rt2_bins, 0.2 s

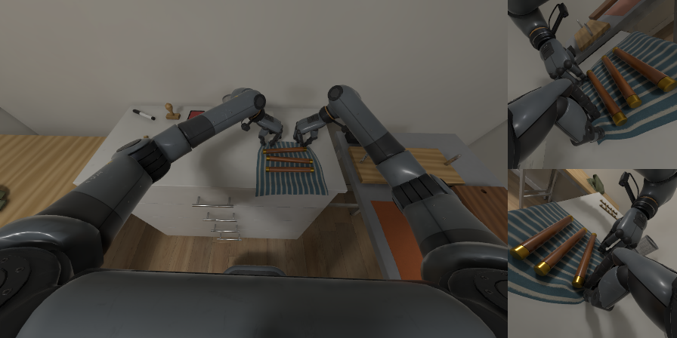R 623 -182 875, 1 1 -100, 3 100 1, 0, tips 16 29 122, 23 43 122, 6 45 122, -13 40 65. L 621 -55 876, 1 -2 -100, -7 100 -2, 16, tips 16 -16 123, 24 -48 124, 6 -49 124, -13 -41 67. Base. Head 2 55. Camera 118 3 1395, 58 2 -82, 3 -100 0

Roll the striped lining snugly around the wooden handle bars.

0 128 128 128 128 128 128 255 128 132 127 128 126 127 128 125 127 128 128 126 128 129 128 128 128 128 255 129 113 123 127 136 124 128 135 125 128 128 127 128 128 128 128 128
